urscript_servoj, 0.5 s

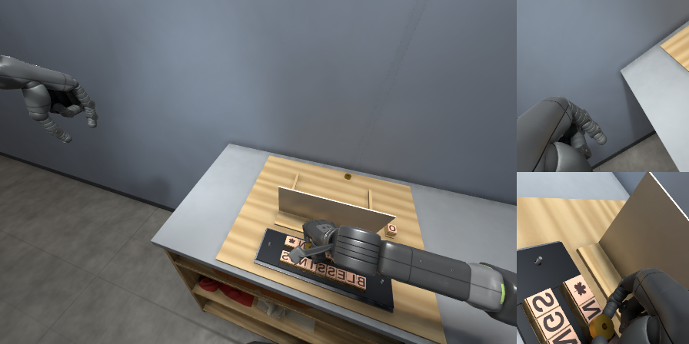R joints 52 44 -77 129 26 -79 66, 372 -97 920, 0 0 -100, 96 28 0, 10, tips 17 29 106, 18 64 108, 6 45 62, -10 43 55, -22 42 51. L joints 144 83 -109 109 97 -84 17, 388 401 1255, 0 0 -100, -98 18 0, 26, tips 15 -19 124, 15 -75 125, 6 -44 75, -10 -40 66, -22 -39 60. Torso joints 370. Base. Head 7 42. Camera 75 11 1468, 73 9 -68, 12 -99 0
servoj([0.9045, 0.7656, -1.3508, 2.2504, 0.4565, -1.3855, 1.1574]) # right
rq_move(228) # right
set_thumb([0.017, 0.029, 0.106]) # right
set_index([0.018, 0.064, 0.108]) # right
set_middle([0.006, 0.045, 0.062]) # right
set_ring([-0.010, 0.043, 0.055]) # right
set_little([-0.022, 0.042, 0.051]) # right
servoj([2.5109, 1.4427, -1.9106, 1.8976, 1.6872, -1.4698, 0.2967]) # left
rq_move(187) # left
set_thumb([0.015, -0.019, 0.124]) # left
set_index([0.015, -0.075, 0.125]) # left
set_middle([0.006, -0.044, 0.075]) # left
set_ring([-0.010, -0.040, 0.066]) # left
set_little([-0.022, -0.039, 0.060]) # left
set_torso([0.370])
set_base([0.000, 0.000, 0.0000])
set_head([0.1203, 0.7386])

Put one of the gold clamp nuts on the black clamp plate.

servoj([0.9634, 0.4392, -1.3883, 2.0480, 0.4551, -1.4485, 1.1266]) # right
rq_move(255) # right
set_thumb([0.018, 0.034, 0.105]) # right
set_index([0.019, 0.058, 0.105]) # right
set_ring([-0.010, 0.043, 0.056]) # right
set_little([-0.021, 0.041, 0.051]) # right
servoj([2.5111, 1.4396, -1.9096, 1.8984, 1.6878, -1.4698, 0.3001]) # left
set_little([-0.021, -0.039, 0.059]) # left
set_base([0.000, 0.000, -0.0002])
